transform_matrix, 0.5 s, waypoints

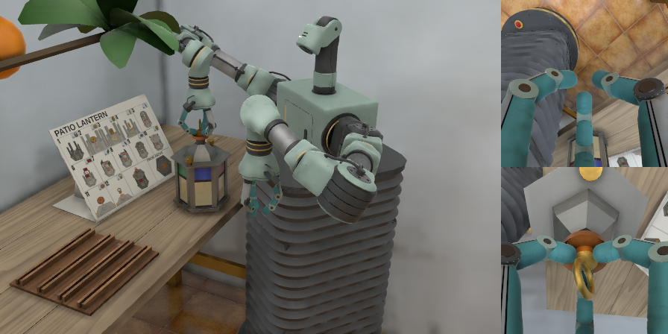R 323 -206 235, 0 0 -100, 32 -95 0, 20, tips 0 -18 131, 16 9 132, -16 9 131. L 337 235 209, 0 0 -100, 90 44 0, 19, tips 0 18 146, 15 -9 146, -14 -9 147. Base. Camera 831 1256 854, -38 -82 -43, -91 41 1
right matrix: 0.947 0.323 -0.003 0.323 0.323 -0.947 -0.001 -0.206 -0.003 0.000 -1.000 0.235; gripper: 0.020; thumb: 0.000 -0.018 0.131; index: 0.016 0.009 0.132; middle: -0.016 0.009 0.131
left matrix: -0.441 0.898 0.000 0.337 0.898 0.441 -0.004 0.235 -0.004 -0.002 -1.000 0.209; gripper: 0.019; thumb: 0.000 0.018 0.146; index: 0.015 -0.009 0.146; middle: -0.014 -0.009 0.147
base: 0.000 0.000 0.000

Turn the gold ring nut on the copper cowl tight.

right matrix: 0.493 -0.870 -0.003 0.322 -0.870 -0.493 0.000 -0.206 -0.001 0.003 -1.000 0.235; gripper: 0.006; thumb: 0.000 -0.012 0.128; index: 0.005 0.004 0.125; middle: -0.007 0.004 0.125
left matrix: -0.441 0.898 0.000 0.337 0.898 0.441 -0.005 0.235 -0.004 -0.002 -1.000 0.209; middle: -0.014 -0.008 0.146
